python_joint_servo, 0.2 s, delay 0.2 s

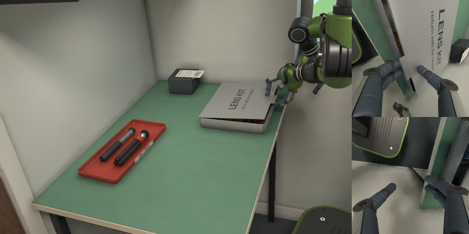R joints -6 -21 100 -11 -107 -21, 282 -210 51, 15 8 -99, 88 44 17, 59, tips 0 -39 145, 12 38 146, -12 38 146. L joints -71 -12 80 -87 -58 -73, 353 -61 74, 58 -10 -81, 80 -14 59, 26, tips 0 22 146, 12 -21 147, -12 -21 147. Torso joints 768. Base. Camera -73 1055 668, 54 -69 -48, -82 -57 -11
right.servo_j([-0.112, -0.363, 1.741, -0.185, -1.871, -0.365])
right.gripper.move(0.059)
right.move_thumb(0.000, -0.039, 0.145)
right.move_index(0.012, 0.038, 0.146)
right.move_middle(-0.012, 0.038, 0.146)
left.servo_j([-1.235, -0.207, 1.396, -1.514, -1.013, -1.267])
left.gripper.move(0.026)
left.move_thumb(0.000, 0.022, 0.146)
left.move_index(0.012, -0.021, 0.147)
left.move_middle(-0.012, -0.021, 0.147)
torso.move(0.768)
base.move(0.000, 0.000, 0.000)

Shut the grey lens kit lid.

right.gripper.move(0.060)
left.servo_j([-1.240, -0.183, 1.321, -1.543, -1.015, -1.208])
